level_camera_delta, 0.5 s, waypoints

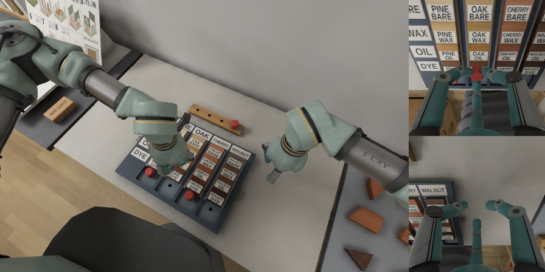R 190 568 195, 0 100 0, 50 0 -87, 39, tips 0 -27 146, 24 14 147, -24 14 146. L -96 563 211, 0 100 1, 100 0 2, 19, tips 0 19 146, 15 -9 145, -14 -8 146. Base. Camera 655, -2 88 47, 100 2 0

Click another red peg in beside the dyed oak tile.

R499499500500500500501t500500500i500500500m500501500 L477521453499500500485t500483492i481512488m520514487 B500500500
